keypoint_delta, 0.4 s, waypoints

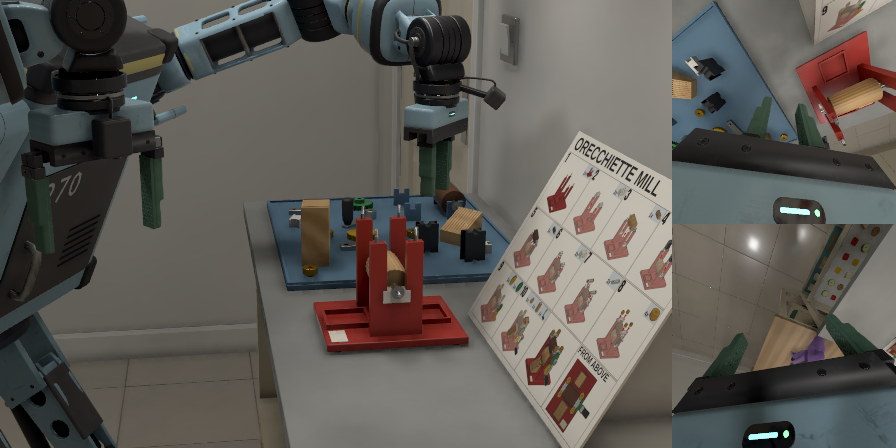R -235 288 971, 0 100 0, 72 0 69, 110. L 143 369 1452, 0 100 0, -55 0 -84, 34. Base. Camera 543, 0 28 96, 100 1 0

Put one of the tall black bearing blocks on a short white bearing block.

R500501500500500500500500500 L555544598535500493468499511 B500500500
